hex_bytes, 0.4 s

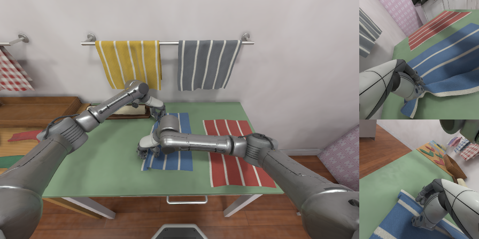R -146 609 336, 1 100 -1, -100 1 4, 39, tips 14 23 134, 25 79 135, 6 79 135, -12 79 131. L -129 583 572, -7 100 -2, -99 -7 -13, 0, tips 18 -49 132, 26 -60 136, 8 -58 135, -11 -51 131. Base. Head 0 46. Camera 1426, 0 72 69, 100 0 0

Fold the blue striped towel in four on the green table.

8017FD82B8008008009B780080080080080080080181D80F800800800800800800800800800FFF800800800800800800800800800800800800800800800800800
